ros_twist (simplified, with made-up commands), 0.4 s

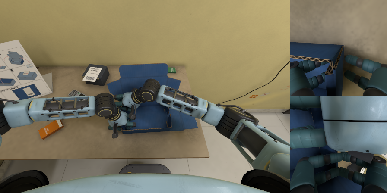R 423 122 69, 12 65 -76, -4 76 65, 0, tips 18 0 103, 19 8 107, -19 6 107, -19 -4 107. L 342 101 6, 1 -19 -98, -5 98 -20, 23, tips 19 20 109, 19 -20 109, -19 -20 109, -19 20 109. Base. Head 0 56. Camera 122 -1 601, 56 0 -83, 0 -100 0

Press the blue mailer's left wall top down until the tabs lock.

right_twist: {linear: {x: 0.003, y: 0.001, z: 0.050}, angular: {x: 0.00, y: 0.00, z: 0.00}}
right_gripper: {position: 0.000}
right_thumb: {thumb_x: 0.000, thumb_y: 0.000, thumb_z: 0.000}
right_index: {index_x: 0.000, index_y: 0.000, index_z: 0.000}
right_middle: {middle_x: 0.000, middle_y: 0.000, middle_z: 0.000}
right_ring: {ring_x: 0.000, ring_y: 0.000, ring_z: 0.000}
left_twist: {linear: {x: 0.000, y: 0.000, z: 0.000}, angular: {x: 0.00, y: 0.00, z: 0.00}}
left_gripper: {position: 0.024}
left_thumb: {thumb_x: 0.000, thumb_y: 0.000, thumb_z: 0.000}
left_index: {index_x: 0.000, index_y: 0.000, index_z: 0.000}
left_middle: {middle_x: 0.000, middle_y: 0.000, middle_z: 0.000}
left_ring: {ring_x: 0.000, ring_y: 0.000, ring_z: 0.000}
cmd_vel: {linear: {x: 0.000, y: 0.000}, angular: {z: 0.000}}
head: {pan: 0.00, tilt: 0.00}
